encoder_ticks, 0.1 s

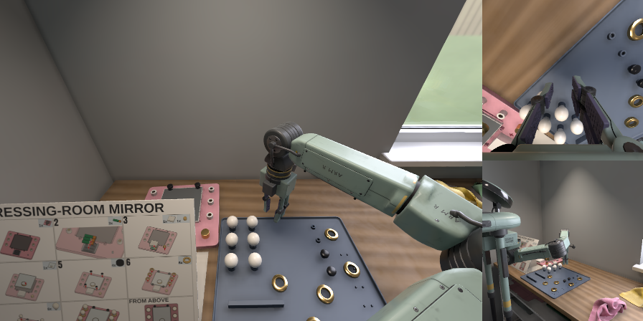R joints 73 103 -80 116 -74 93 86, 645 -99 90, 1 0 -100, -67 -74 -1, 33. Torso joints 600. Base. Camera 244 0 548, 83 0 -56, 0 -100 0
2880,3221,1139,3363,1202,3103,3026,33,600,0,0,2048

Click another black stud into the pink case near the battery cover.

2989,3186,1166,3400,1193,3136,2849,33,602,0,0,2048
